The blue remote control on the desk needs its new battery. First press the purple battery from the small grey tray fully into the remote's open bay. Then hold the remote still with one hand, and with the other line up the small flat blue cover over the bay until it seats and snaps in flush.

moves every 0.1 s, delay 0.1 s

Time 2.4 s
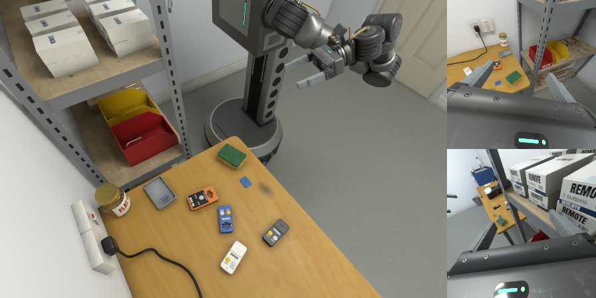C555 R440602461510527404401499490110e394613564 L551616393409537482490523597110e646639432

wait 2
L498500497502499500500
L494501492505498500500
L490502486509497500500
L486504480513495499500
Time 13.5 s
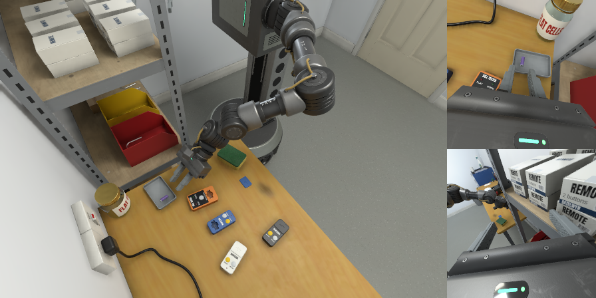C555 R440602461510527404401499490110e394613564 L461681336440564453439500579028e562610371

hold
L495503497500500500493e492498500
L490506494
L484510490
L481514488
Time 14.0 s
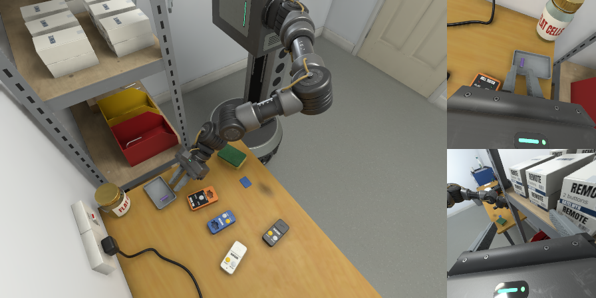C555 R440602461510527404401499490110e394613564 L457683333440565453439500579021e557611371

L481516488
L484516489
L490513493
L495509497
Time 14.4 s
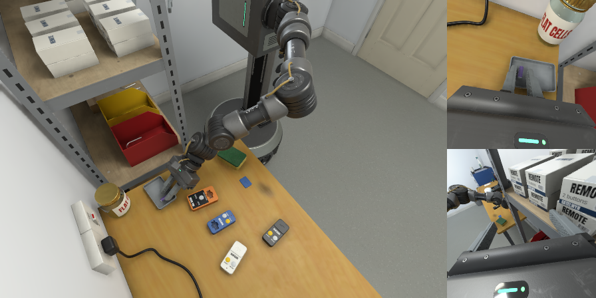C555 R440602461510527404401499490110e394613563 L450690329440565453439500579021e548615372

L499505499
hold
hold
L501502500500500500479
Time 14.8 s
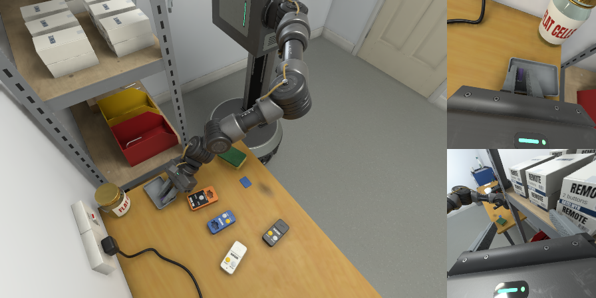C555 R440602461510527404401499490110e394613563 L450691328439564453439500579021e547616372

hold
hold
hold
hold
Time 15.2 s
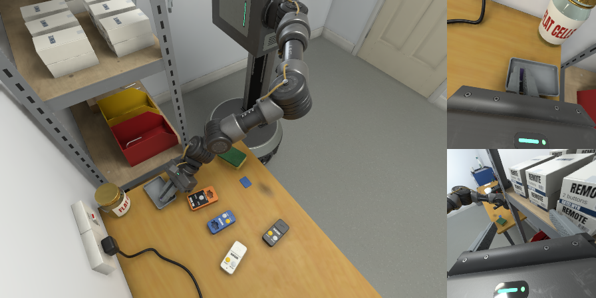C555 R440602461510527404401499490110e394613564 L450691328439564453439500579008e547616372

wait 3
L500494499
L501484499
L501469499501499500500
L503462500501497500500
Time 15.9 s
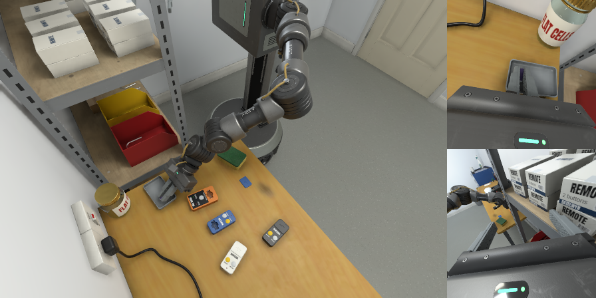C555 R440603460510527404401499490110e394613564 L450686328439564453439500579008e549613371

L508469497500490500500
L514483494500484500500e499486501
L516491493500481500500
L517495493500481499500
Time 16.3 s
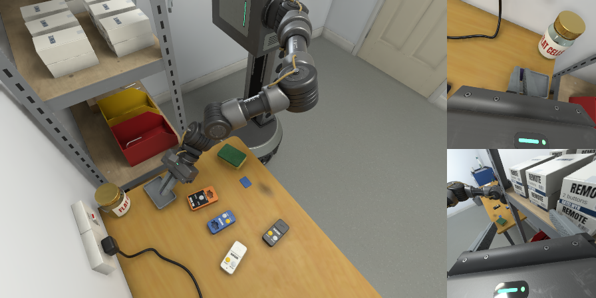C555 R440602461510527404401499490110e394613564 L454675326448564444426499568008e549607371

L518496494500481499500
L518496494500480500500
L517497494500481500500
L518498493500481499500
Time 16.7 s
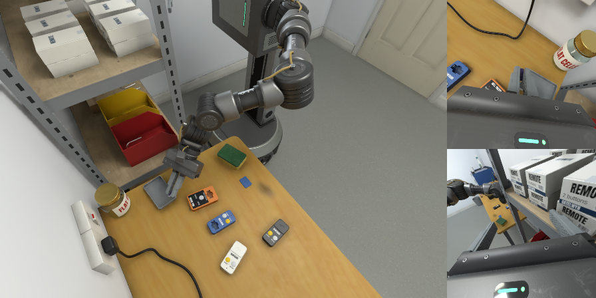C555 R440602461510527404401499490110e394613564 L462673324466564431410499544008e545606372

L518500494500481499500
L518501494500480499500
L518501494500480499500
L518502494500480499500
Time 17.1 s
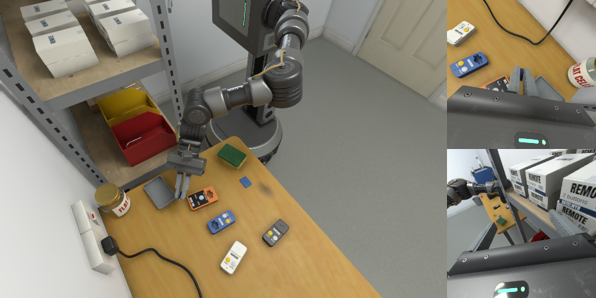C555 R440602461510527404401499490110e394613564 L470673321487564425401500517008e536606374

L518504494500481500500
L518505494500481500500e475500508
L519506495501480499500e470495511
L518505495501480499500e470495513
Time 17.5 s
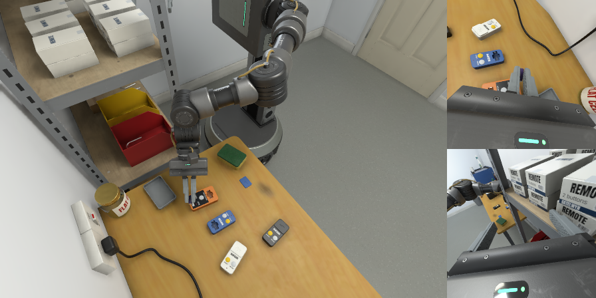C555 R440602461510527404401499490110e394613564 L479675318512565425401500485008e526607377

L518506496500481499500e471499513
L517506495500482500500e474503512
L515505496500484500500
L513504497500486500500
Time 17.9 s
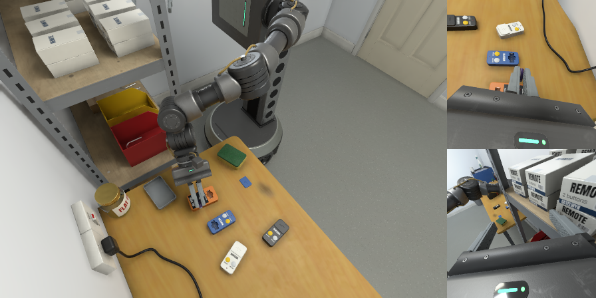C555 R440602461510527404401499490110e394613564 L485676316529565430408500461008e515607382

L510504498500490499500
L506502498500494499500
L503501499500497500500
hold
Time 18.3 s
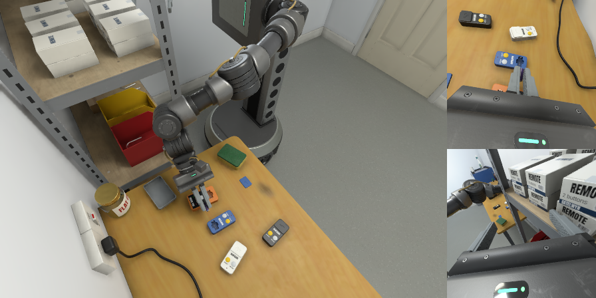C555 R440602461510527404401499490110e394613564 L489678315539565434414500449008e511611385

hold
L504502495
L507506490
L511510484499499500500
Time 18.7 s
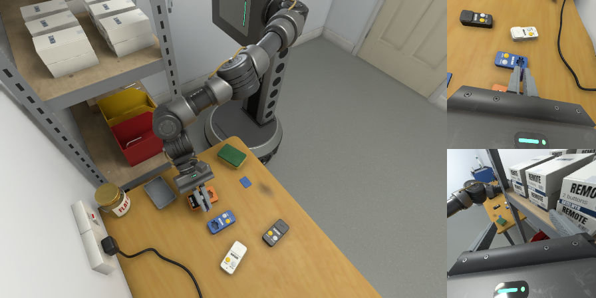C555 R440602461510527404401499490110e394613564 L490679314539565434414500449008e512612384

L512512480
L511513481
L510512485
L506511491
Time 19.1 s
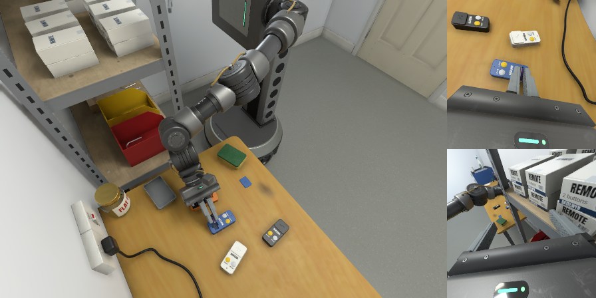C555 R440602461510527404401499490110e394613564 L495684306539564434414500448008e512617384

L502509497500500499510
L500505500500500499509
hold
hold
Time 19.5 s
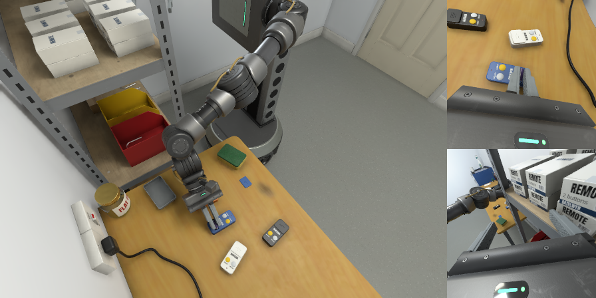C555 R440602461510527404401499490110e394613564 L496687305540564434414500448017e511620385

L500499500
L500492500
L500486500500501500500
L500486500501506501500
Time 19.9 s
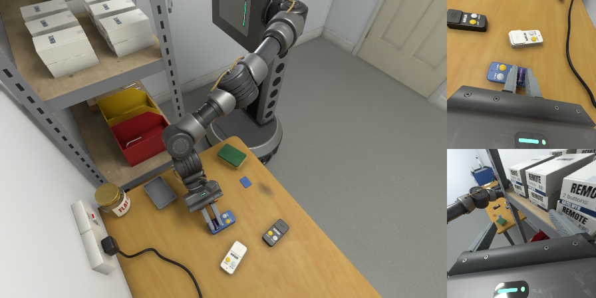C555 R440602461510527404401499490110e394613564 L496685305540564434414500449017e512617384

L500492500502511501500
L501496499503515502500e537476481
L501499500503517502500
L501499501504518501500
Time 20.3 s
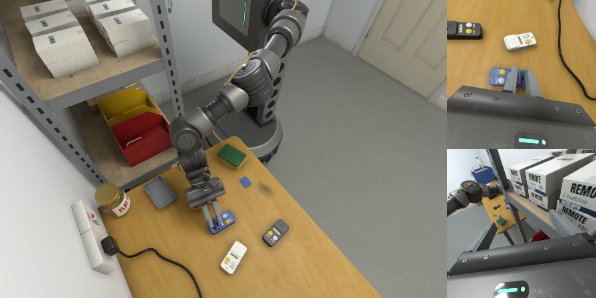C555 R440602461510527404401499490110e394613564 L496682304524567430406500467017e527608377

L500499501504518501500e543494486
L500499500503518501500
L501499500503518501500
L500499501504518501500
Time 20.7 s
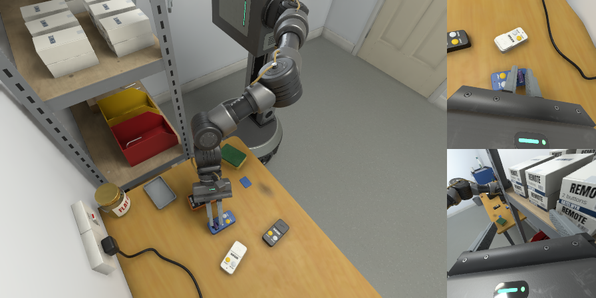C555 R440602461510527404401499490110e394613564 L496682304505571430400501494017e545605372

L500499502504518500500
L501499502504518500500e535503496
L501498502503518500500
L502499501503518500500
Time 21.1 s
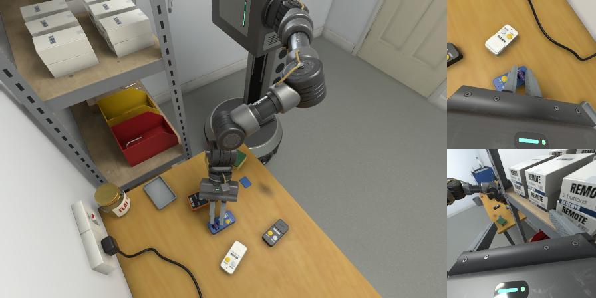C555 R440603461510527404401499490110e394613564 L496682305487575435402501520017e559605371

L501499501504518499500
L501499502504518499500
L501498503503518499500
L501499503503518499500
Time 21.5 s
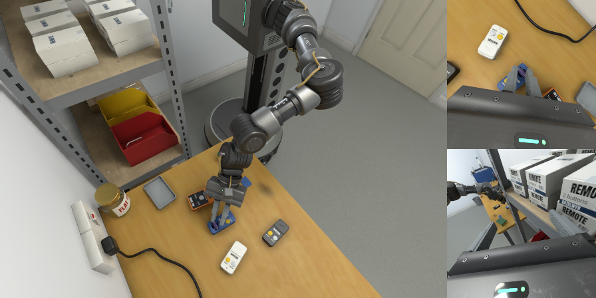C555 R440602461510527404401499490110e394613564 L497681306472578445411500546017e568605371

L502499502503518498500
L502499502503518498500
L502499503503518498500
L503499503502518498500
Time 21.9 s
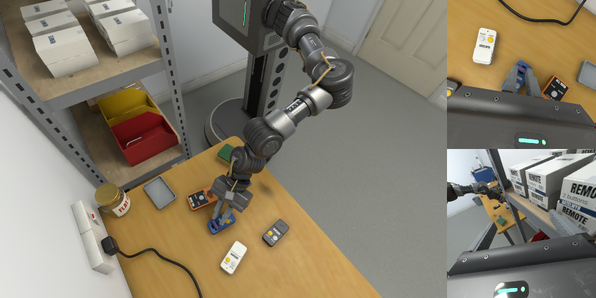C555 R440602461510527404401499490110e394613564 L497681307462581456424500565017e573605371

L503499503502517498500
L502500502502515497500
L502500502502512498500
L501499502501509499500
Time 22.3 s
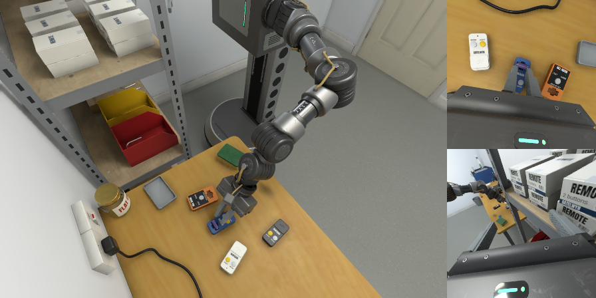C555 R440602461510527404401499490110e394613564 L498681308456584468442501581017e573604372

L501500501501506499500
hold
L500500501
hold
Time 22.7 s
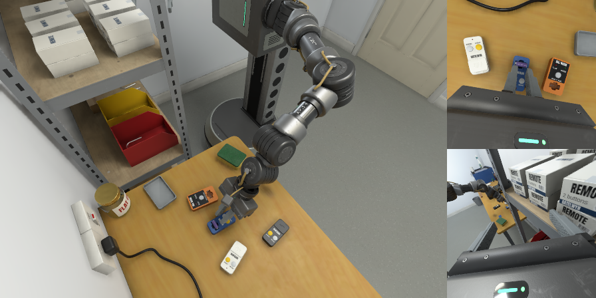C555 R440602461510527404401499490110e394613564 L499681309455585473448500586017e572604371

hold
L495503496500500500483
L489507493
L488511492
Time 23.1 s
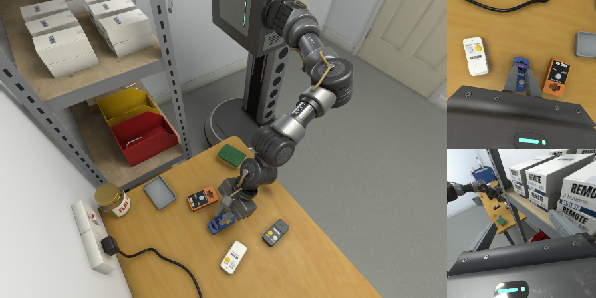C555 R440602461510527404401499490110e394613564 L496683307454585473448500586000e569605371

L490511493
L495511496
L498510499
L500510500
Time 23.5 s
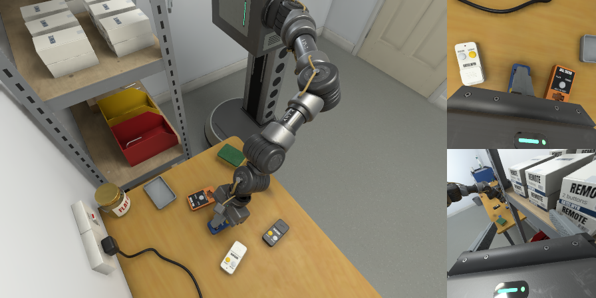C555 R440602461510527404401499490110e394613564 L494687305455585473448500585000e564608371

L500512500
L500515499500501499500
L499515499
L500512500
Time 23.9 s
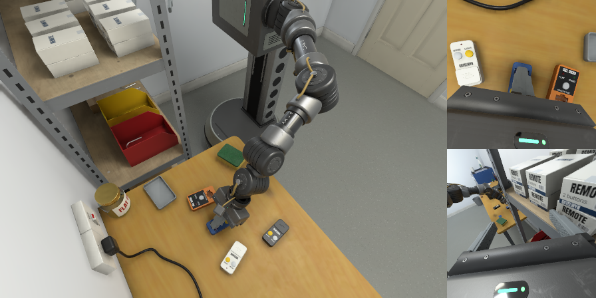C555 R440602461510527404401499490110e394613564 L494689305454584472449500586000e563609371

hold
hold
L500504500
L501497500500500499510
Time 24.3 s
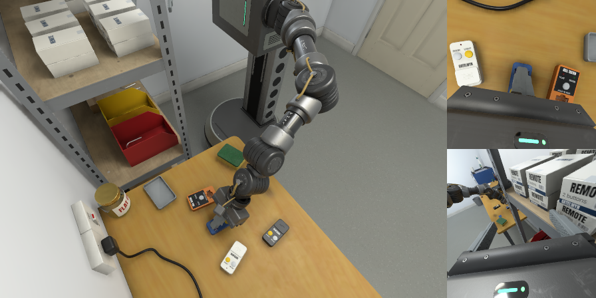C555 R440603461510527404401499490110e394613564 L493689305454585472449500586000e563609371

L505489503498500502507
L511484507496500507531
L519486511494500511500
L523492513493500513540
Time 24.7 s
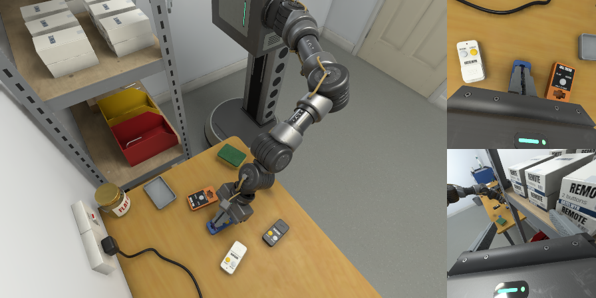C555 R440602461510527404401499490110e394613564 L498685308447579468449501586008e577609372

L522497513493500512540
L519498511494500511535
L513497509495500508500
L509498506497500505500
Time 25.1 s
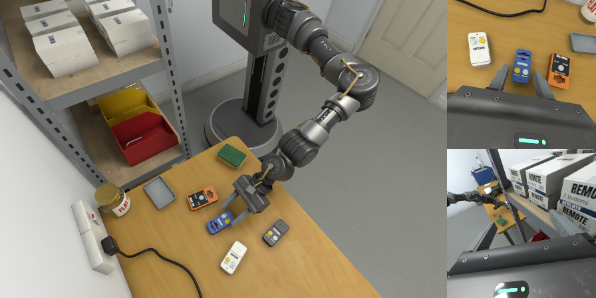C555 R440602461510527404401499490110e394613564 L506683313436566460448501586057e595613377

L504499503
hold
hold
hold
L498508500500501501500
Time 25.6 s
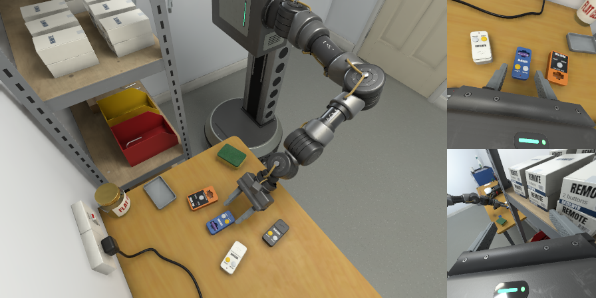C555 R440602461510527404401499490110e394613564 L507683313435565460448500586057e597613378

L497516499
L498519499
L499516500
L500509501
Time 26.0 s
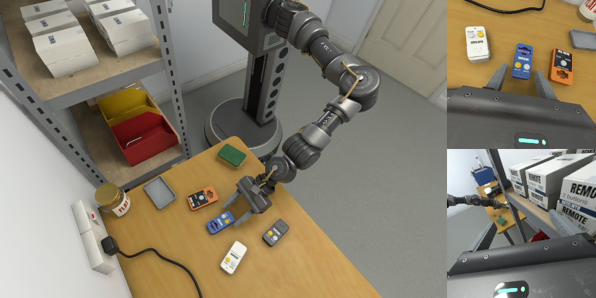C555 R440602460510527404401499490110e394613564 L506690313434564461449500586057e594615376

hold
hold
L500500500500500500460
L500500500500500500460
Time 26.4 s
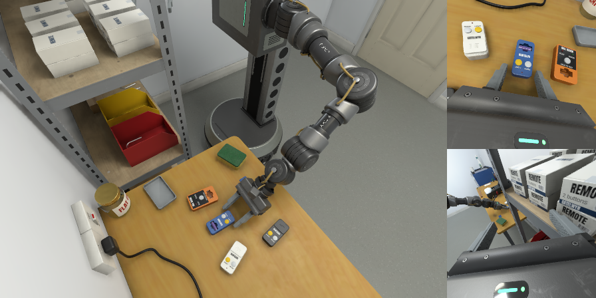C555 R440602461510527404401499490110e394613564 L506691313434564461449500586053e594615376

L500500500500500500460
L500499500500500500460
L500499500500500500490
L500500500500500500490
L500500501500500500490
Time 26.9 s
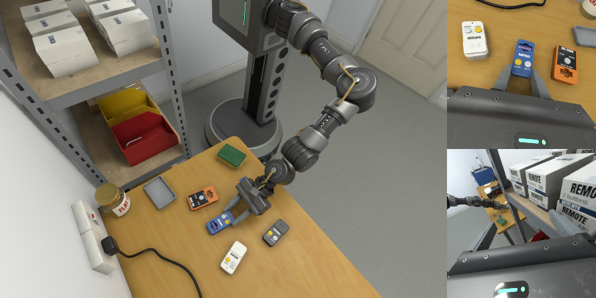C555 R440602461510527404401499490110e394613564 L506691313434564461449500586041e594615376

hold
hold
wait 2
R507502504498498500493 L500491500
R514504509497495501478 L500482502
